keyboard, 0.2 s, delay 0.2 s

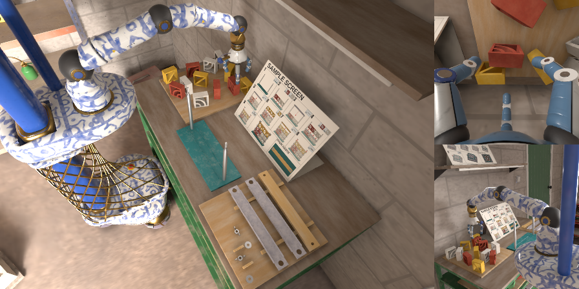R 101 876 1049, 5 100 2, 1 -2 100, 97, tips 0 -57 146, 49 29 147, -49 28 147. Base. Camera 992, 0 81 58, 100 0 0

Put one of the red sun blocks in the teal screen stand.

> d3 f13 w1 e1
